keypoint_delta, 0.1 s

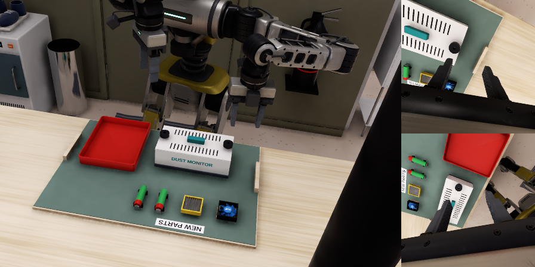R -93 495 881, 0 100 0, -44 -1 90, 62. L 170 596 824, 0 100 0, 100 0 0, 55. Camera 1614, 5 62 79, 100 -8 0

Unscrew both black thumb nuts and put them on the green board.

R516548491469500515534500484 L487512502477500478521500522
